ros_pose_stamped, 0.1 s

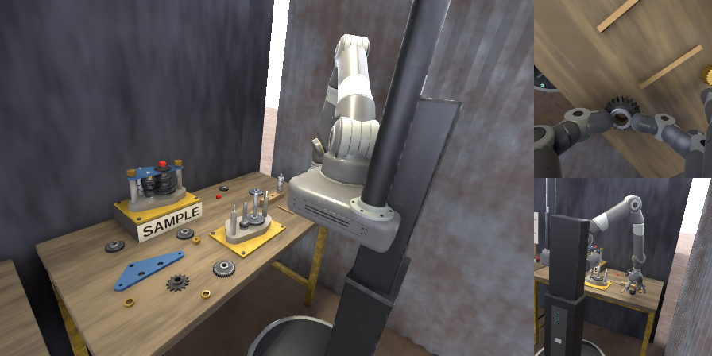R 312 -340 57, 0 0 -100, 78 -62 0, 20, tips 0 -24 158, 30 102 173, 0 19 160, -30 99 175. Base. Camera -159 665 589, 56 -74 -37, -77 -63 9
pose: {position: {x: 0.3117, y: -0.3395, z: 0.0568}, orientation: {x: 0.901, y: 0.435, z: 0.000, w: 0.000}}
gripper: {position: 0.0200}
thumb: {thumb_x: 0.0000, thumb_y: -0.0243, thumb_z: 0.1582}
index: {index_x: 0.0303, index_y: 0.1018, index_z: 0.1734}
middle: {middle_x: 0.0000, middle_y: 0.0190, middle_z: 0.1597}
ring: {ring_x: -0.0303, ring_y: 0.0993, ring_z: 0.1747}
base: {forward: 0.0000, left: 0.0000, turn_left: 0.000}

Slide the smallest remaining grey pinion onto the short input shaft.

pose: {position: {x: 0.3184, y: -0.2954, z: 0.0907}, orientation: {x: 0.891, y: 0.454, z: 0.000, w: 0.000}}
gripper: {position: 0.0052}
thumb: {thumb_x: 0.0000, thumb_y: -0.0122, thumb_z: 0.1512}
index: {index_x: 0.0303, index_y: 0.1000, index_z: 0.1744}
middle: {middle_x: 0.0000, middle_y: 0.0006, middle_z: 0.1502}
ring: {ring_x: -0.0303, ring_y: 0.0973, ring_z: 0.1748}
